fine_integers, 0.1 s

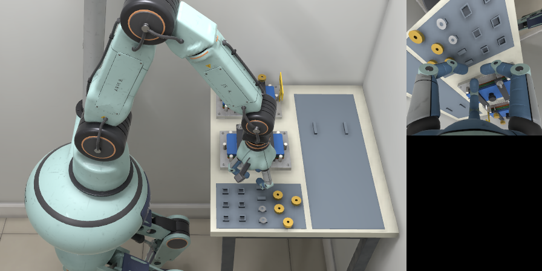R 331 -25 67, 3 4 -100, -50 87 2, 26, tips 0 -21 132, 18 10 132, -18 11 132. Base. Camera 194 -843 1209, 0 64 -77, 100 -1 -1
33053,-2534,6671,-7939,29988,527,2570,0,-2102,13238,1784,1030,13229,-1807,1055,13243,0,0,0

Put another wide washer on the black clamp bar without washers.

34584,-6980,5229,-7794,29907,685,2552,0,-2095,13238,1791,1044,13222,-1816,1066,13237,-20,3,0
